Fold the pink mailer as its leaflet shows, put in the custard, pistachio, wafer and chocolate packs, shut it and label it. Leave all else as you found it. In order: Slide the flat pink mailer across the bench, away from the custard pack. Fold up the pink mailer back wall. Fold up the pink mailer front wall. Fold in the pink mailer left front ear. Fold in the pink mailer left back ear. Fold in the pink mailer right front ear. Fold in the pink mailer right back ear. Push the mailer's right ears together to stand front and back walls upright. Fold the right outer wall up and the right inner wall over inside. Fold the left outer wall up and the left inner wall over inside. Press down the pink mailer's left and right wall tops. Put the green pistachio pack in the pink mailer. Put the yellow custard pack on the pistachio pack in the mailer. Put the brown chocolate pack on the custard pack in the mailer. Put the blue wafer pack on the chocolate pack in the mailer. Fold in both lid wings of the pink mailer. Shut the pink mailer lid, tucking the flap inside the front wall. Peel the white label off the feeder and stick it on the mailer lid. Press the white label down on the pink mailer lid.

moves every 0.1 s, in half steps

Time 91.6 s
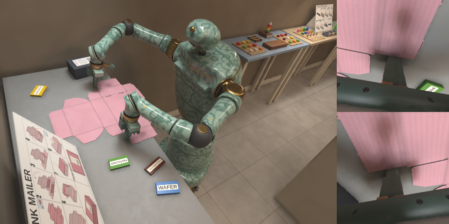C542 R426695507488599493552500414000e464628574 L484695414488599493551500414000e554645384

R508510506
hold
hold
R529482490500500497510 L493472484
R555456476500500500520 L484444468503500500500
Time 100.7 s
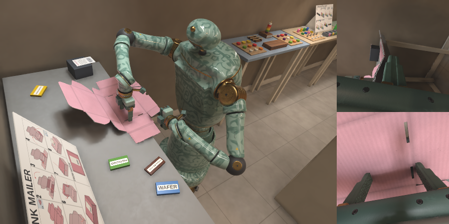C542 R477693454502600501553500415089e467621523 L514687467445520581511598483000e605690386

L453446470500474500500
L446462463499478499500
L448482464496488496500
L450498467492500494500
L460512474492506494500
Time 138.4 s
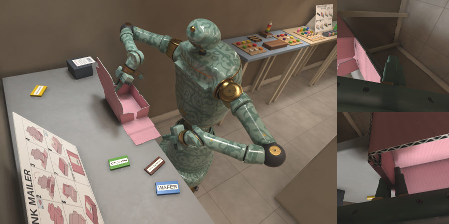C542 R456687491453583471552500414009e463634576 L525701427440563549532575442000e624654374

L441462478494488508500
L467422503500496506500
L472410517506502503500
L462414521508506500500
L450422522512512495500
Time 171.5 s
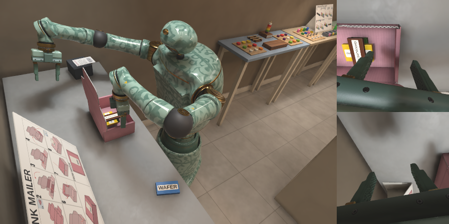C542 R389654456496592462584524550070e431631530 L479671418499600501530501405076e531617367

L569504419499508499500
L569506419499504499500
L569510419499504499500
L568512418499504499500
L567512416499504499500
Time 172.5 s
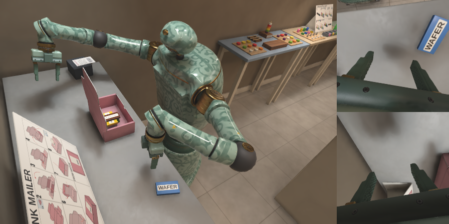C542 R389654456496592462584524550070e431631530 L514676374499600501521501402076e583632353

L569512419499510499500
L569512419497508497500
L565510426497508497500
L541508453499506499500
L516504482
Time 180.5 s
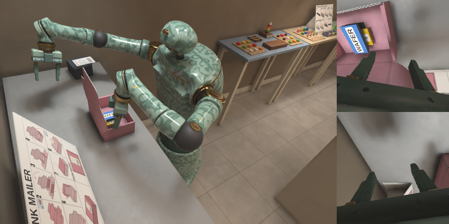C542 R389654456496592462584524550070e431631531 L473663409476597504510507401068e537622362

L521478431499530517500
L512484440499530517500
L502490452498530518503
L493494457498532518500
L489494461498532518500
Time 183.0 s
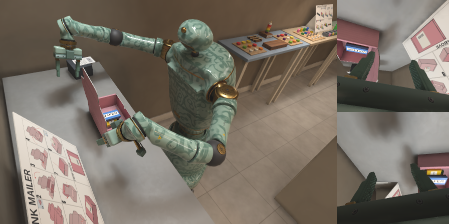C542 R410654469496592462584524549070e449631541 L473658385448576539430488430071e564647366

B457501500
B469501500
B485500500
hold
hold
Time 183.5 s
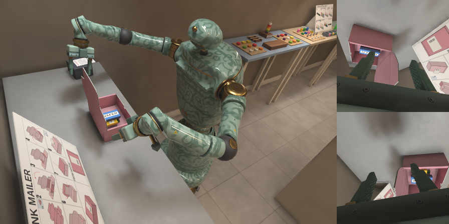C542 R419654474496592462584524549070e461631548 L482659390448576539430488430071e576647373

hold
hold
hold
hold
L484490501500510506500
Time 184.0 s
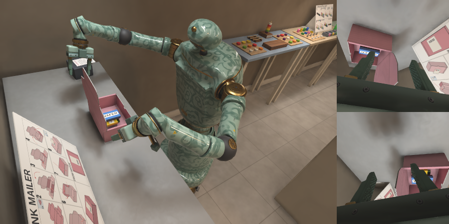C542 R419654474496592462584524549070e461631548 L481658390448576539429488431071e576647373

L470480503500520511500
L463476504499522514500
L463476502499522514500
L465476500499522514500
L466478502498522513500
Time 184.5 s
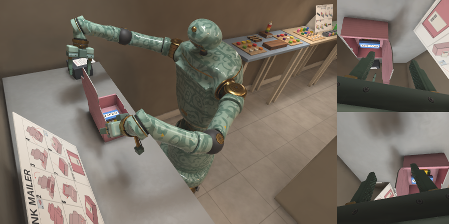C542 R419654474496592462584524549070e461631548 L471652390449570550418478447071e564645378

L479486503500514508500
R501498501
hold
hold
hold
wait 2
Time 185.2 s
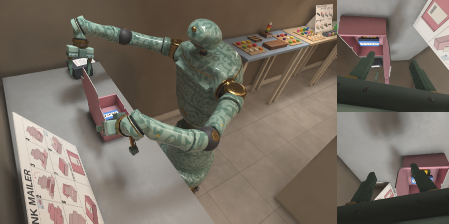C542 R419654474496592462584524549070e461631548 L469651390449568552417476450071e560644380

hold
L503498503
hold
hold
hold
R515498478500500500495 L491512517499500499494
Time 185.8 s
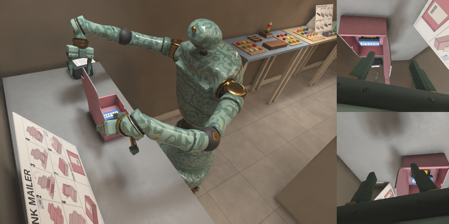C542 R419654474496592462584524549070e461631548 L469651391449568552417476450069e561644380

R527500456501500499490 L480524535500500497489
R532500446 L477530543
R529498452 L479526539
R519498471499500499500 L489514524
R509498492500500497460 L498502510503500497460
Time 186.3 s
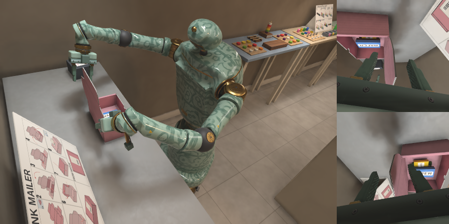C542 R425654462497593463584522550046e462630540 L465658399450569553416478450045e557648382

R510500505506500486460 L508498506509498486460
R514500509514500476470 L512498508515496478470
R511498506511500482500 L510498505510498485500
L504500502503500494500
L501498501
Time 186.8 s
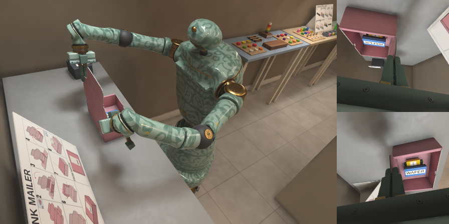C542 R427654463509595469586508550002e463627534 L466658400457570557415491448002e555645383

hold
hold
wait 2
R507498504499516501500 L506498503500484500500
R512498508497530500500 L510500507503470500500
R517500506496534498500 L515500510503464500500
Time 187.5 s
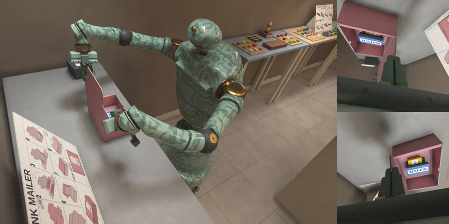C542 R429654464504594467592509538002e462628539 L467658401449569551424491436002e560648381

R515500505496536498500 L515498510501464501500
R515500505496536498500 L512500510501466501500
R517500506497536500500 L511500512501466501500
R515500505496536501500 L511500512501464501500
R517500503496536501500 L511500512501464501500
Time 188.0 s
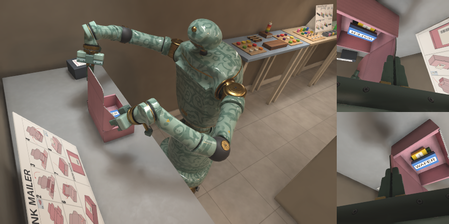C542 R433655465493593464600509504002e461628548 L470658404432566532450490414002e571651375

R517500503496536501500 L509502513503464503500
R515500502496536501500 L508502512503466503500
R517500501494536500500 L507500513501466501500
R517500501494536500500 L508500514501464501500
R517502501493534501500 L508502514503464503500
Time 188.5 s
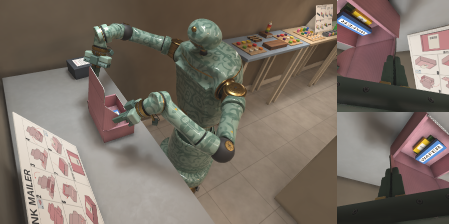C542 R438655465481591464595508470002e462626552 L472659408422563509481491402002e575650374

R516500499494534503500 L507502513503464503500
R514500498493536501500 L504502513503464503500
R516502496491536503500 L504502513504466504500
R516502496491536503500 L504502513504466504500e471488510
R516502496491536503500 L504502516504464504500
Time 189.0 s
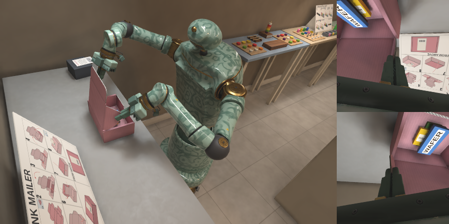C542 R442656464468589467580506440002e463622553 L473659412420558484514493401002e570649375

R514502495491534503500 L502502514504464507500
R513502493490536504500 L502504514504464507500
R513504493490536504500 L499502514504464507500
R513504493490536504500 L499504514505466509500
R512504492489536502500 L499504514505466509500
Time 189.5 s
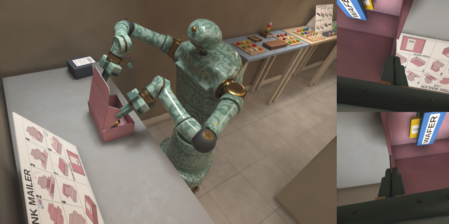C542 R446657462456586472556501417002e464618549 L473660416424551460546499411002e559648381

R512504495488532505500 L499504514504468510500
R514512503485520516500e501488504 L505510512495480518500
R515520510482506528500 L514518509486494526500
R518524513482500530500 L518522508483500529500
R517528512482502530500 L517522506483498529500e511534500
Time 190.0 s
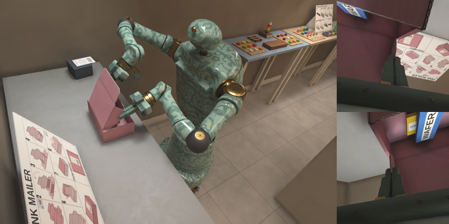C542 R450661463438571465547498412002e464617551 L475665419420530448555503416002e555654385

R514528512482502530500 L514524506482498528500e508530503
R514528512482500528516 L513522505483498526500e507532504
R510518507489500518500 L508514503492498515500e503522503
hold
hold
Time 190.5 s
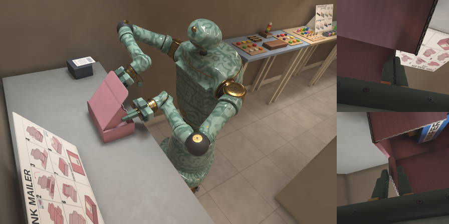C542 R452666464428556459547496412018e463622552 L477668420417513446555504417002e556660386

R506494503
R529476517
R548460531501500499500 L503500500
R534462537511492498500
R503476535524482497500
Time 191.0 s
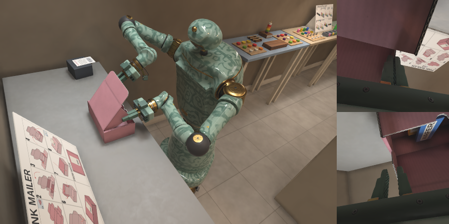C542 R459659470430559459551501414018e464616555 L477668420417513446555504417002e556660386

R486482535530478494500
R483484535530478494500 L500500503500500503500
R486482535530478494500 L501498501
R487482534530478494500
R486480529531478495500
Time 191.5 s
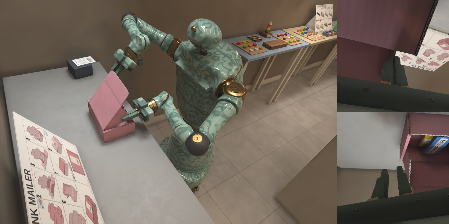C542 R455655480443574464569520430018e467616568 L477668420417513446555504417002e556660386

R485478525530478497507
R484472515526476495500
R483464505526472495507
R482458495524472497500
R483456488523470495508
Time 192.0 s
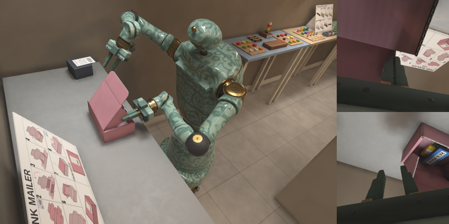C542 R450646481454584470584530456040e468613569 L477668420417513446555504417002e556660386

R484454485523470495500
R481454485523472495507
R481454485521472497500
R482456484521470497508
R487458480521470497500
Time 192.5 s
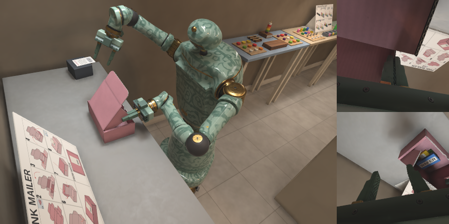C542 R445634477467592478594531488055e469607559 L477668420417513446555504417002e556660386

R494464473521472497500
R506476459520470495500
R519488447519468494500
R531498433516468493500
R541504424514470492500
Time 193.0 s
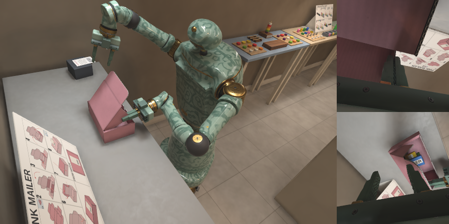C542 R448630463479597486595524521055e471603539 L477668420417513446555504417002e556660386

R545508420515468489500
R547508418513468491500
R545508420513468491500
R542506425514470492500
R527504453509480495500
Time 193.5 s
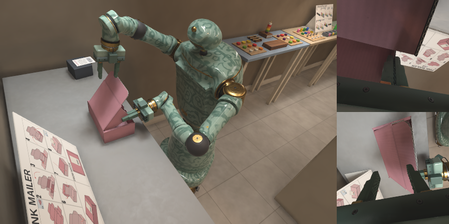C542 R460632441491599495586510550055e482604511 L477668420417513446555504417002e556660386

R509500486
hold
R499498501
hold
hold
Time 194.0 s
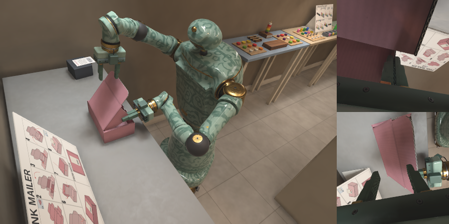C542 R460632441491599495585510551055e484604508 L477668420417513446555504417002e556660386

hold
R508534500
R516566499
R520564506
R525548512
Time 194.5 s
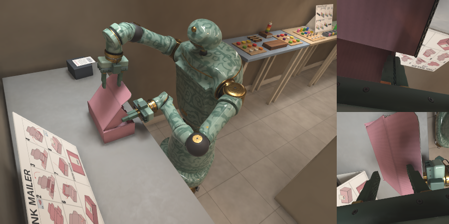C542 R464643442491599495585510551055e478608512 L477669420417512446555504417002e556660386

R522548512
R512552508
R501552501
R494548497
R488544492
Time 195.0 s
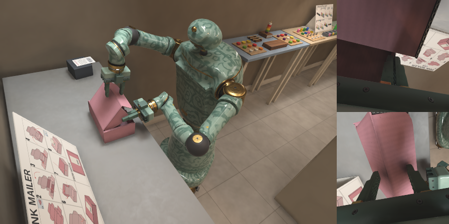C542 R465655442491599495586510551055e473615516 L477669420417512446555504417002e556660386

R483538488501498499500
R488524492
R494508497500500500500
hold
hold
hold
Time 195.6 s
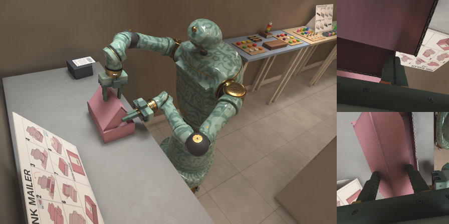C542 R463659441493600496585509552055e473618514 L477669420417513445556504417002e556660386

R499500501500500500490
R499500501500500500490
hold
hold
L500498500499500501514
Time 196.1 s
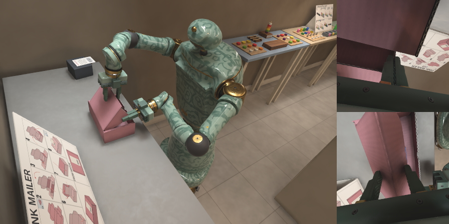C542 R462659441492600495585509551046e473618514 L477668420417513446555504417007e556660386

hold
L501500501500500500500
hold
L512506508
L530516518
L537518523500496500500
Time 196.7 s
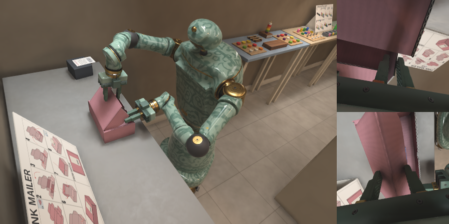C542 R463659441492600495585509552046e473618514 L480670422417512446555504416016e557663386

L533514515500488500500
L534508490500480500500e513568526
L540500452500474500500e535558508
R504504502498500504500 L534492425500478500500e549528482
R508510503494500511500 L514486416e550482457
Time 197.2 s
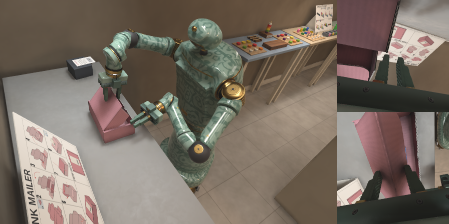C542 R463660441491599495585510551046e472618515 L490671414427513433568504427016e563677389

R511516506489500518500 L496482419500498497514e544444445
R512522508486500524500 L486476423506502489500e537428449
R514526509483500526500 L480470426512506483521e536424456
R514530509483498526500 L476466433515506478500e530428464
R511530509483498526500 L481470450512506481500
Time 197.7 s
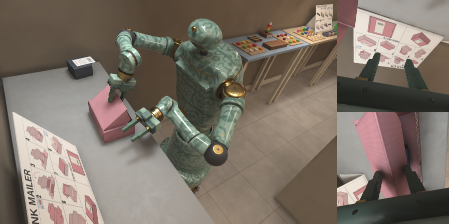C542 R466665443469593482580536548046e468621523 L485665393428526436567501426050e573659376

R510530507485500525500 L492484477507504490500
R508528506486500524500 L499496496
R507528504486500524500
R507520504494500511505
R505508506508500488500
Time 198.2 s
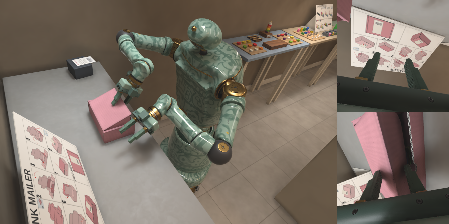C542 R468672444451582471571557542046e466624526 L484663390428531438566500425050e575656375

R508500506518500472514
R510498507520500468500
R512498508520500468510
R517502509520500468500
R514504509520500468503
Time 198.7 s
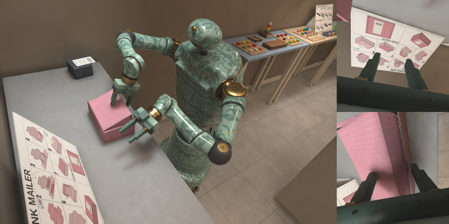C542 R471672446477596486583527550071e467623524 L484663390428531438566500425050e575656375

R512510508520500468500
R511514506520500468500
R508518506520500468500
R506520503517498474500
R501522501510500485500
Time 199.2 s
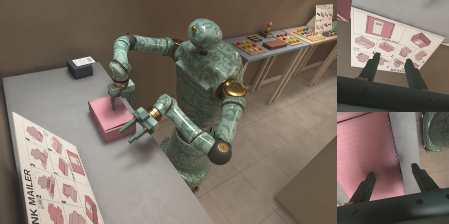C542 R473675447505600503585494552074e469625518 L484663390428531438566500425050e575656375

R501520501
R501512501501500499500
hold
hold
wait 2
L499500499
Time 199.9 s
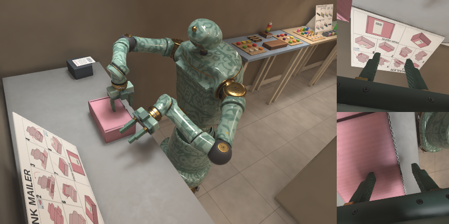C542 R473677447507600504585492552074e469626517 L484663390428531438566500425050e575656375

hold
hold
hold
R500492500
R498476504
R492456518500500503500
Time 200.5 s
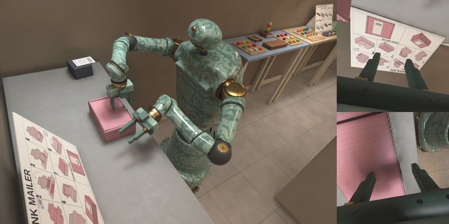C542 R473674448507600505585492552074e469625517 L484663390428531438566500425050e575656375

R485446533498500507492
R471456554494500514500
R462476571491500522493
R456490585491500528500
R453496590491500528493
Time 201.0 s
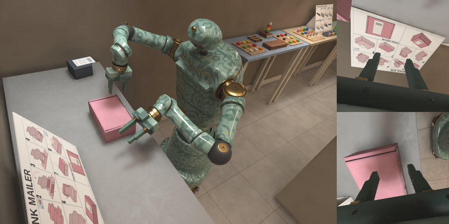C542 R464666466488599497585512552052e465619536 L484663390428531438566500424050e575656375

R451500592492500527500
R450502593492500527493
R451502592491500528500
R451500592492502527500
R450500593494502520500
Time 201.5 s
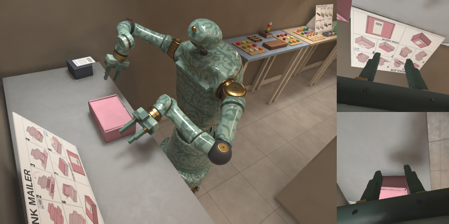C542 R450666491464593489579537549045e464624566 L484663390428531438566500424050e575656375

R450500593495500515500
R451500594497500514500
R453498593497500514500
R453498593495500513500
R451500594495502513500
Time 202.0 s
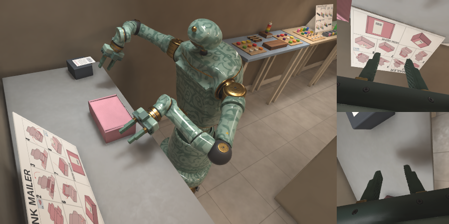C542 R437666516453587484574549547045e473633592 L484663390428531438566500425050e575656375

R453502593495502515500
R453504593494500520500
R453506593492500527500
R453510593489500532500
R454510592487500534500
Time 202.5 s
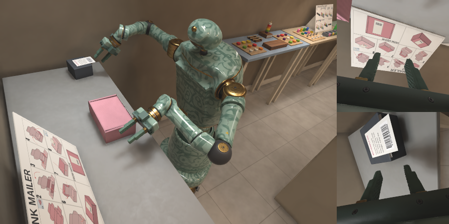C542 R424668542434572478560568542045e493640614 L484663390428531438566500425050e575656375

R457510586489500532500
R474506554492500521500
R492502518497500508500
R500500500 L501500499
hold
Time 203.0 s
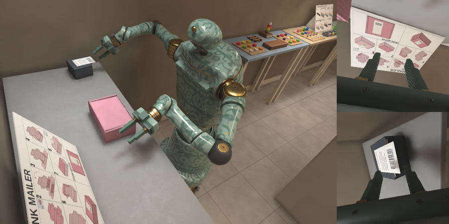C542 R419669551426562475551577540045e505640621 L484663390428531438566500425050e575656375

hold
hold
R500500497
L501498501
hold
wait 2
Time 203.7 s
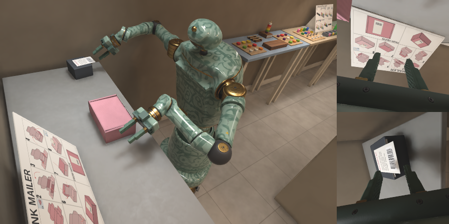C542 R419670551426562475551576539045e505640621 L484663390428531438566500425050e575656375

R473522498
R449542495500498500500
R456538494
R479516495500498500475
R494494500
